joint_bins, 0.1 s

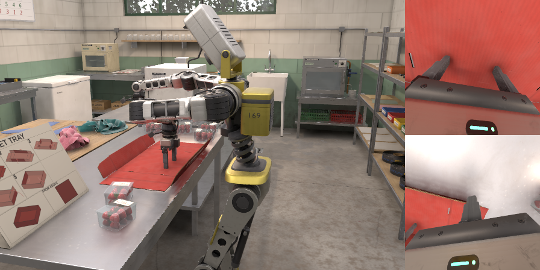R joints 95 29 -116 35 112 -80 -27, 603 -351 112, 0 1 -100, 50 -87 -1, 0. L joints 83 -1 -107 92 -97 74 -84, 333 -80 15, -1 0 -100, 0 -100 0, 100. Torso joints 441. Base. Camera -241 1460 586, 25 -93 -26, -96 -26 0

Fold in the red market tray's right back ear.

128 128 128 127 128 128 128 1 128 128 128 128 128 128 128 232 128 128 128 128
